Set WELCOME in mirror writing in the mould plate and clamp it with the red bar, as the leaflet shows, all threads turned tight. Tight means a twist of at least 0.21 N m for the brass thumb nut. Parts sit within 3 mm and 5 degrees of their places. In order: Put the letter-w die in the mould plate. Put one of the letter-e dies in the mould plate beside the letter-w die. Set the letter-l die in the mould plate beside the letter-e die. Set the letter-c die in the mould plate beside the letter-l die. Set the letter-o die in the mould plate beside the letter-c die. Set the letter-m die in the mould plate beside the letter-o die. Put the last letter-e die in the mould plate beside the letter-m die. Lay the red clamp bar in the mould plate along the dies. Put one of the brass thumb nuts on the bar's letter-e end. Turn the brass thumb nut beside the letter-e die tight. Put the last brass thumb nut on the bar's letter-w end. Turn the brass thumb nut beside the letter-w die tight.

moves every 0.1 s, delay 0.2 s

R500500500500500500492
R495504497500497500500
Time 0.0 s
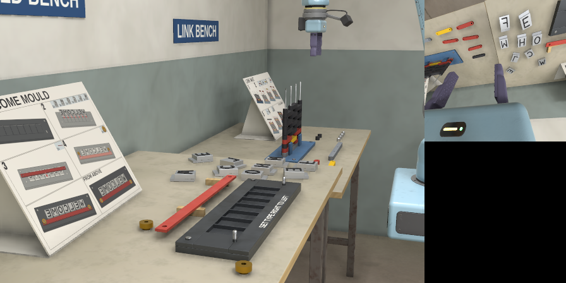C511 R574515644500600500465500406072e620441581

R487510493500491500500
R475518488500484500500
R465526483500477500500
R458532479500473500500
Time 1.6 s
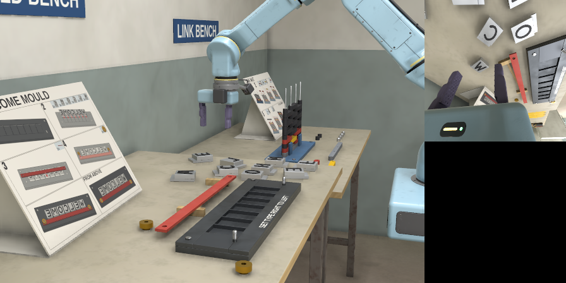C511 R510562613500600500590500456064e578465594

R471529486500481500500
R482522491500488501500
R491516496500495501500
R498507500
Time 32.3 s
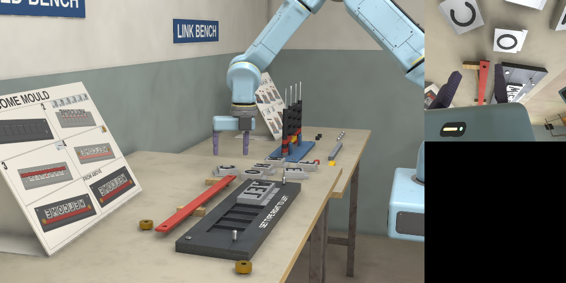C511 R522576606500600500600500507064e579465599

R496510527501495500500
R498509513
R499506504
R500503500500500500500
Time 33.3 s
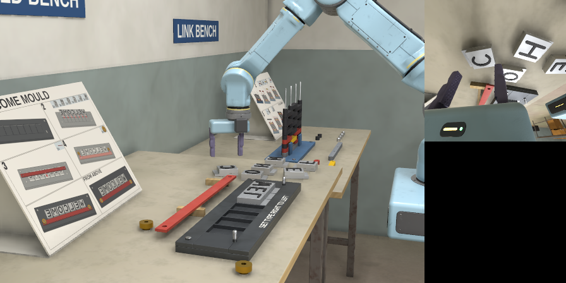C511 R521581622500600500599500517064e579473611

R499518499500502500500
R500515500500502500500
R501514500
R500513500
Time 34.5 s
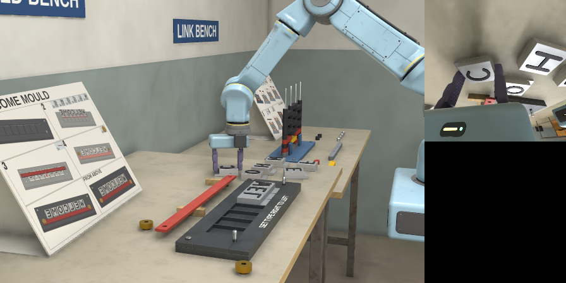C511 R520591621500600500599500513052e574479612

hold
R500499499
R500489499
R500478497500503500500
R499470488500515501500
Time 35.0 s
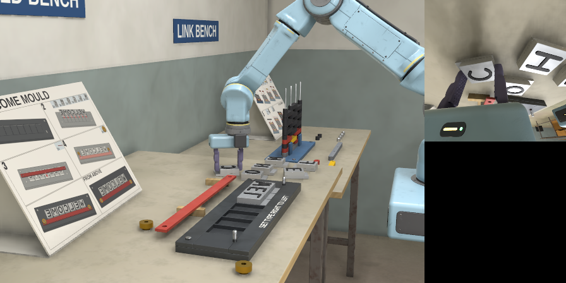C511 R521591621500600500599500513051e574479612

R498470476500528500500
R498476467500539500500
R498485463500544500500
R498492461500546500500
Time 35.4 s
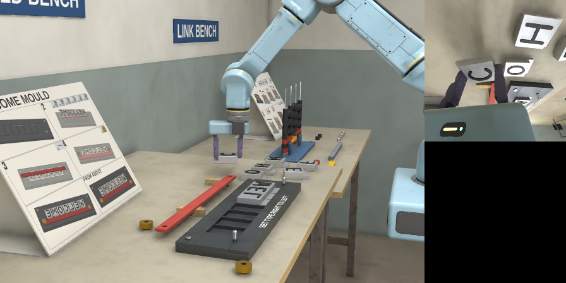C511 R520580616500600500600500491051e577471605

R498496460500547500500
R497497461500548500500
R497499461500547500500e492495459
R498499461500546500500e493496459
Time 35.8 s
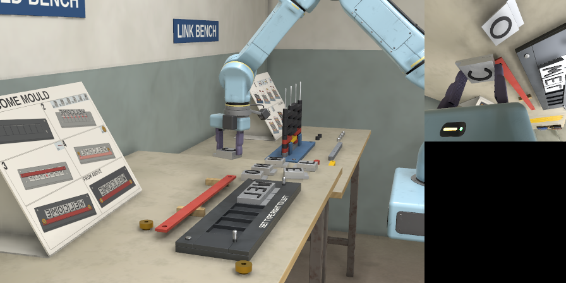C511 R519575599500600500571500430051e575465589

R498499460500547500500e495497459
R498500461500547500500e496499460
R497500461500548500500e498501460
R498499461500547500500e499502460
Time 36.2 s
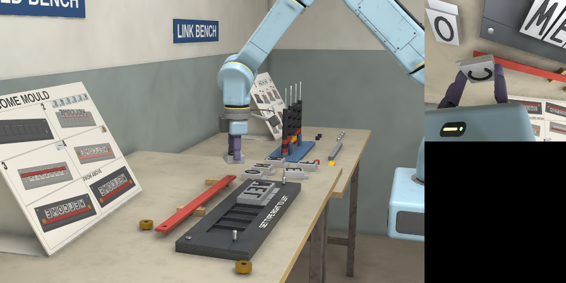C511 R518575582500600500508500400051e572463571

R498499460499548500500e500503458
R498500461499546500500
R497500462500546500500
R498500461500547500500
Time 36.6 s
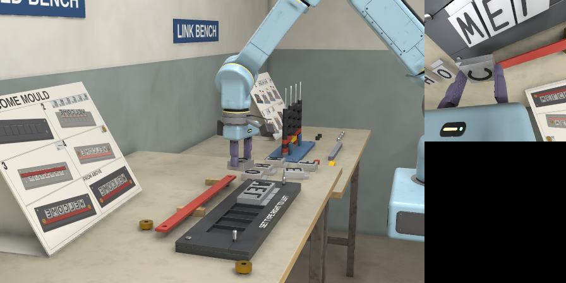C511 R516575563500600500433500426051e571464549

R498501461500547500500
R498503463500545499500
R498504465499542499500
R498506471499535500500
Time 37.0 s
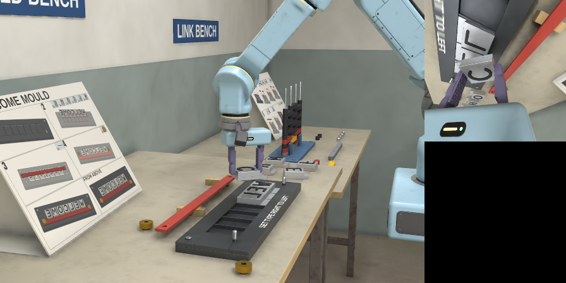C511 R515575546500600500401500487051e573468531

R499508480500525500500
R499508490500513500500
R500507496500505500500
hold
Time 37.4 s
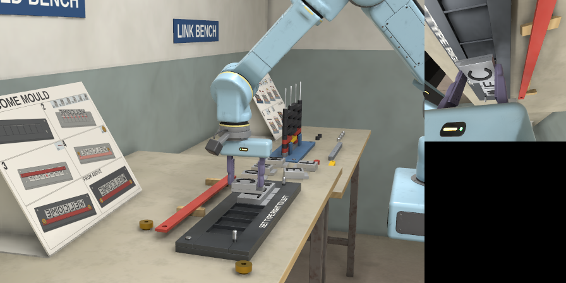C511 R514578535500600500406500533051e573473521

hold
hold
hold
hold
R500507500
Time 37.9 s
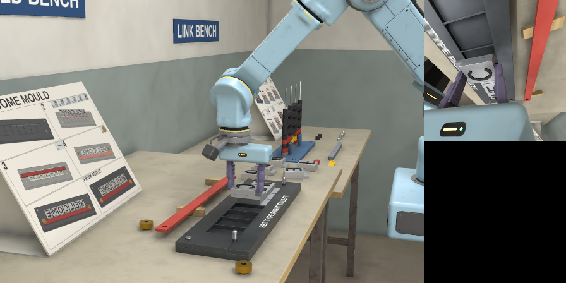C511 R514580535500600500406500535051e573473521

R499513500
R499516500
R500513500
R500511501
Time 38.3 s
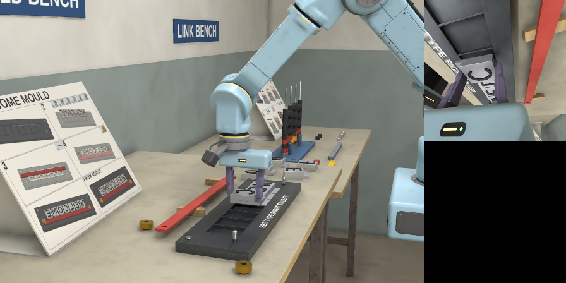C511 R513584535500600500406500535051e571476520

R500508501
R500504500
hold
hold
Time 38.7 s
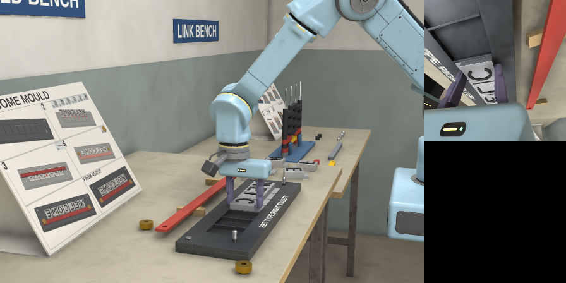C511 R513588535500600500406500535051e569478520

R500501500500500500513
hold
hold
hold
hold
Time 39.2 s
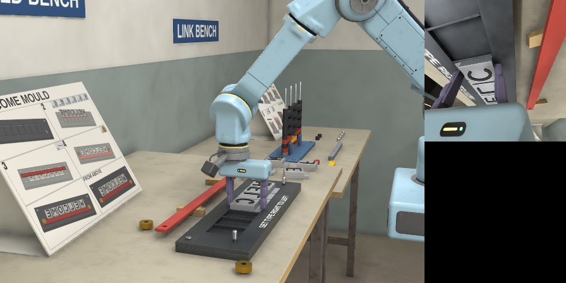C511 R513588535500600500406500535064e569478520

R499499500
R499493501
R499482503
R501475515500499500500
R503474535500498500500
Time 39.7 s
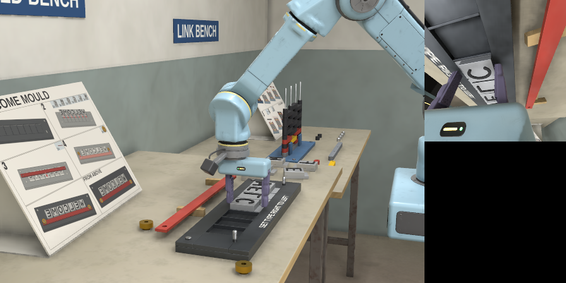C511 R513586536500600500406500535064e569478520

R505480551
R506488558500498500500
R507495561
R507500563500498500500
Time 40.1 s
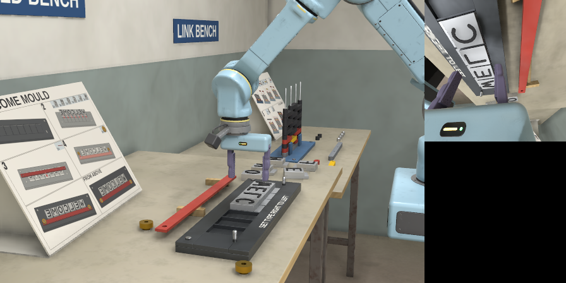C511 R515576552500600500406500533064e572470529

R506500563500498500500
R506501561500498500500
R507501561500498500500
R507503561500498500500
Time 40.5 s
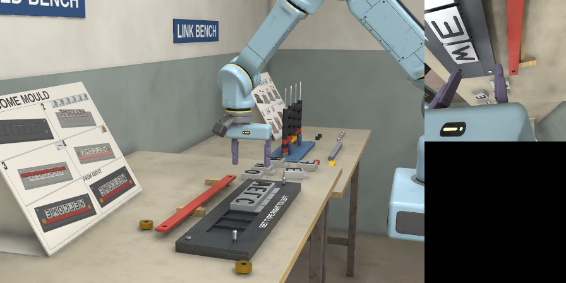C511 R519576582500600500404500529064e568467550

R506506557501498500500
R505509545
R503510527
R501510514
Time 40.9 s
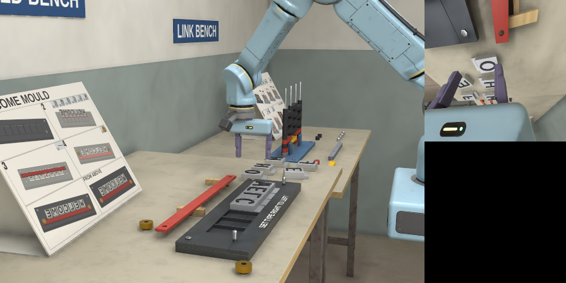C511 R522577604500600500404500526064e565469563

R500506504500500500500
R500502500
hold
hold
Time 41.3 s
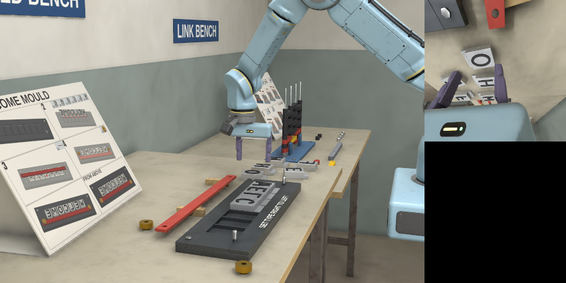C511 R523581609500600500404500526064e563471568

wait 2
R500507500
R501514499500501500500
R501517499
R501515500
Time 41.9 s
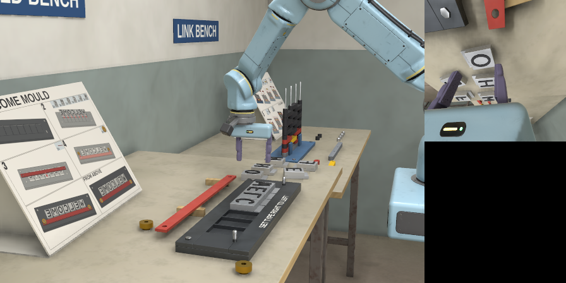C511 R522582609500600500404500526064e563472568

R500514500
R500513500
R500507499
hold
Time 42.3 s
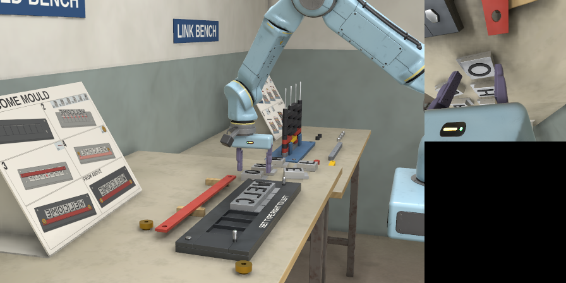C511 R523589609500600500404500527064e559476570

R500500500
hold
R500500500500500500477
R500500500
hold
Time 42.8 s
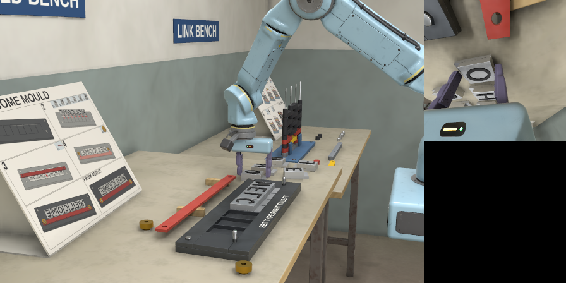C511 R523591609500600500404500527064e559477570

hold
hold
hold
R500498500
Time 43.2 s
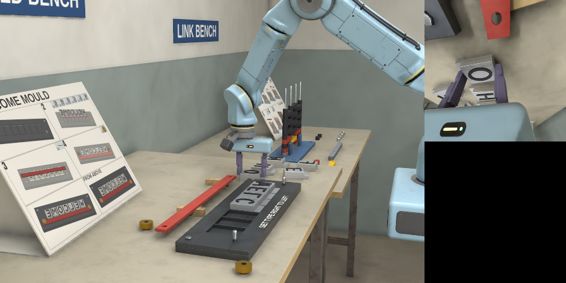C511 R523591608500600500404500527052e559477570

R500488499
R500476495
R497468480500501500500
R495468463
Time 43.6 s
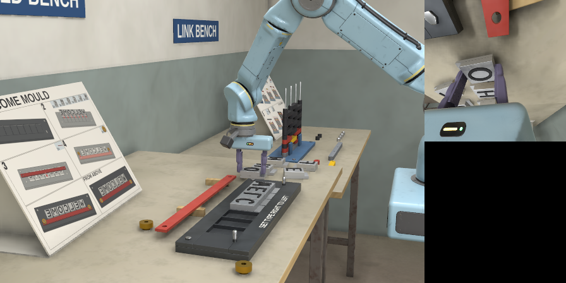C511 R523587608500600500404500527051e560476570

R493476448500501499500
R492487442
R491495438500502500500
R492498438500502500500
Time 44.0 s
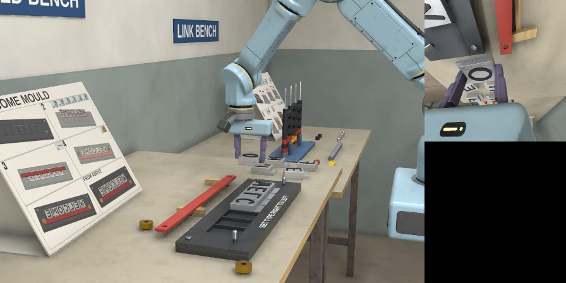C511 R519576588500600500404500529051e567467553

R492499438
R491500437500501500500
R492499438500502500500
R492499438
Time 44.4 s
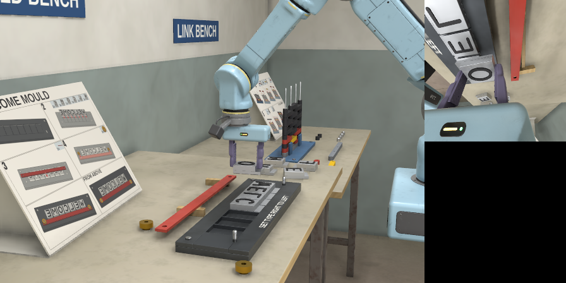C511 R516575564500600500405500531051e570468541

R492501439499501500500e507512463
R492503441e506514465
R493506449500501500500e504514472
R495509461
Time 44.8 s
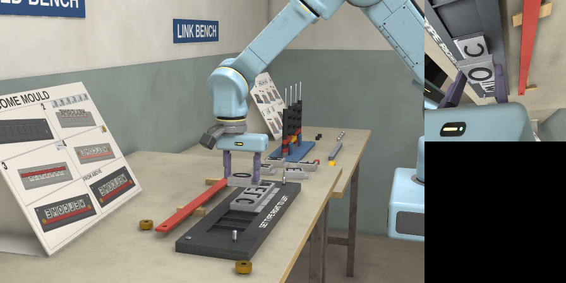C511 R512575538500600500406500533051e573471524

R498510478
R499508492
hold
hold
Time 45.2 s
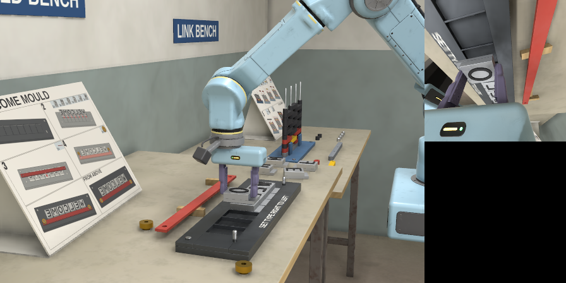C511 R510579524500600500406500534051e573477515

hold
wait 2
R500506500500501500500
R500513500
R500515500
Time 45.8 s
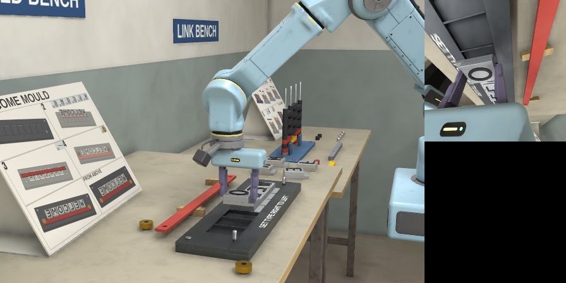C511 R509580524500600500406500534051e573478515

R500513500
R500511500
R500509500
R500505500
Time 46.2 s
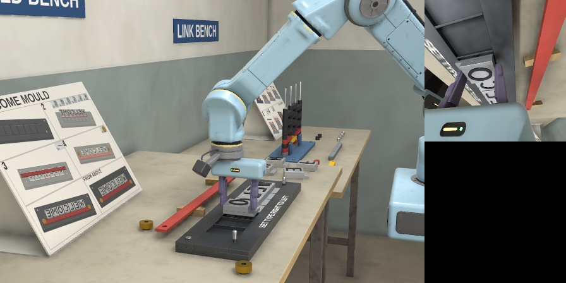C511 R509585524500600500406500535051e571481514

hold
R500501500
hold
R500500500
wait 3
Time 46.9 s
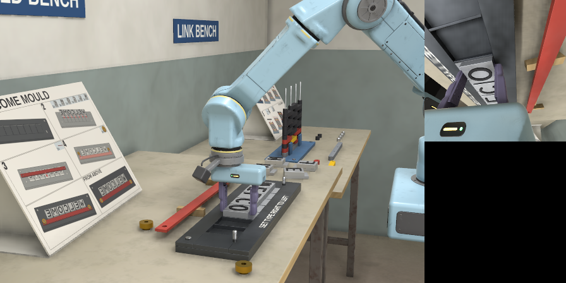C511 R509588524500600500406500535051e570482514

R500500500500500500513
hold
hold
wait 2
R499500500
